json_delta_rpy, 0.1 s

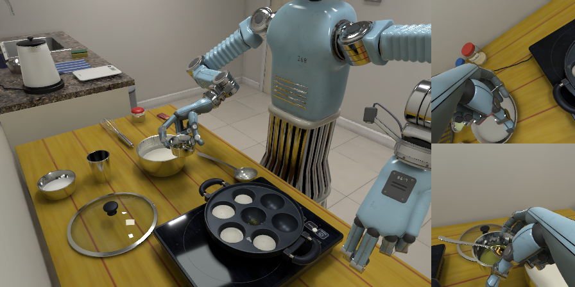R 494 -61 962, 27 56 -78, 89 -45 -1, 83, tips 16 35 127, 27 137 127, 7 132 127, -10 65 58, -22 62 51. L 461 520 1038, -47 -9 -88, -87 -15 47, 50, tips 14 -59 129, 25 -126 128, 7 -126 128, -10 -63 64, -21 -62 56. Camera 902 665 1458, -51 -69 -52, -81 59 0

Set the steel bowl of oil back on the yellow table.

{"right": {"position": {"x": 0.3, "y": -22.0, "z": -1.1}, "rotation": {"roll": 0.2, "pitch": 0.0, "yaw": -2.9}, "grip": 0.63}}
